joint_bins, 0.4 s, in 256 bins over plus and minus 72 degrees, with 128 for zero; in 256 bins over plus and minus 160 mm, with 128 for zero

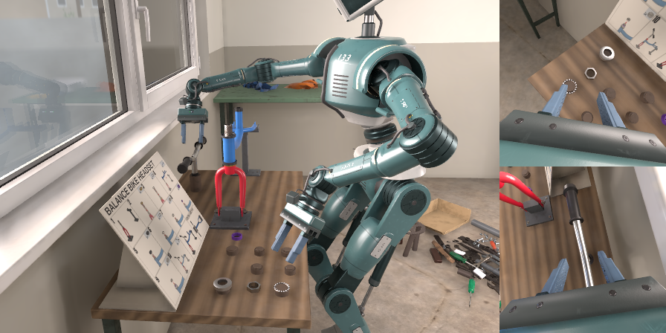R joints 77 49 -86 61 -68 71 -71, 578 -314 209, 10 45 -89, 97 -23 -1, 56. L joints 43 76 -92 126 8 -63 -77, 363 355 94, 54 22 -81, 38 -93 0, 56. Torso joints 393. Base. Camera 562 1264 662, -12 -93 -34, -99 14 -2

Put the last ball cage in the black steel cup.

128 128 128 128 128 128 128 130 125 130 128 121 127 133 133 130 128 128 128 128
